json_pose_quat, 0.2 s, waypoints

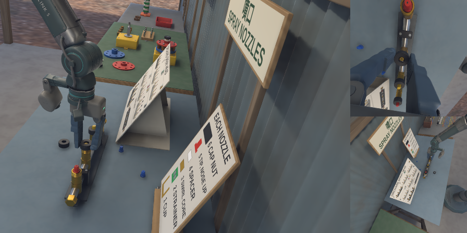R 577 -332 933, -1 0 -100, -92 39 1, 32. Base. Camera 580 -1077 1460, 29 83 -48, 96 -24 16
{"arm": {"position": [0.577, -0.332, 0.933], "rotation": [0.002, 0.554, -0.832, -0.002], "gripper": 0.032}, "base": [0.000, 0.000, 0.000]}

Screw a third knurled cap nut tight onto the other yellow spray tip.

{"arm": {"position": [0.576, -0.336, 0.929], "rotation": [0.003, 0.669, -0.744, -0.003], "gripper": 0.020}}
